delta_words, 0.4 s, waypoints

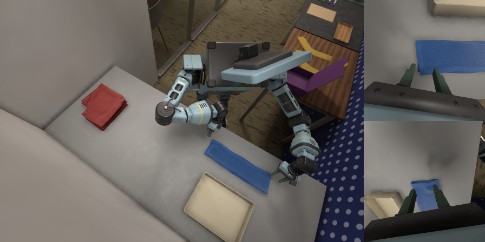R 226 988 386, -7 96 -27, 51 27 82, 43. L 607 1012 112, -22 96 -19, -69 -2 72, 44. Base. Camera 1907, 3 90 43, 100 -4 0

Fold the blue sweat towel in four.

R left 21 up 10 near 5 tipaway 2 tipright 2 open 3 L left 10 near 19 tipaway 4 ccw 8 tipleft 2 B500500500
